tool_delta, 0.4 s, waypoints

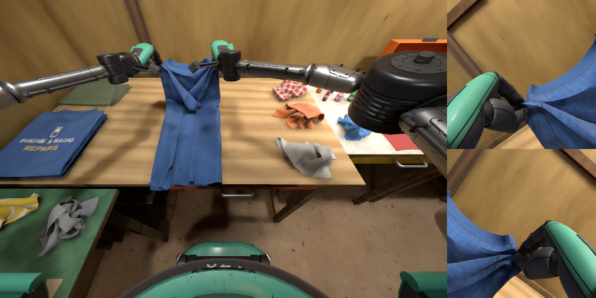R -30 266 621, -12 77 63, -14 -64 75, 0, tips 18 49 121, 16 61 126, 4 52 123, -12 51 122, -27 53 109. L -253 274 620, 10 77 63, -12 64 -76, 0, tips 15 -43 122, 16 -58 126, 4 -57 126, -12 -50 121, -27 -52 109. Base. Head 0 46. Camera 1291, 0 80 61, 100 0 0

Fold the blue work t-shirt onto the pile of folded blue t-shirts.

R512517515499499501500t501522487i504478491m501496498r500501500l500501500 L482487511500500501500t504473486i504522491m501510495r500500500l500500500 B481485499 E500499
